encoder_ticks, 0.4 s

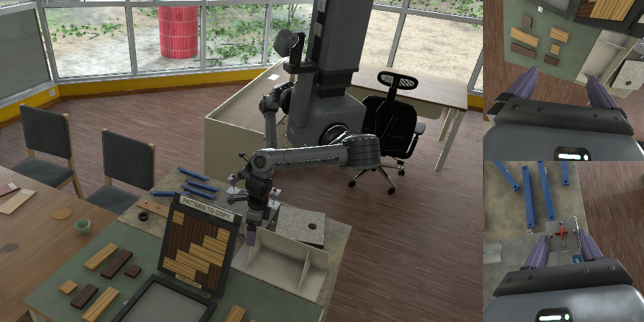R joints -22 60 -63 113 65 -56 -110, 198 -422 114, 44 -46 -77, -73 -68 -1, 57. L joints -37 129 32 117 -65 22 -72, 429 346 472, 0 0 -100, -60 -80 0, 94. Torso joints 692. Base. Camera 869 1233 1413, -32 -77 -55, -93 36 5
1798,2732,1329,3328,2786,1413,796,57,1630,3519,2416,3380,1304,2297,1227,94,692,0,0,2048

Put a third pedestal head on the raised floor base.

1798,2732,1329,3328,2786,1413,796,72,1630,3519,2416,3380,1304,2297,1227,94,692,0,0,2048
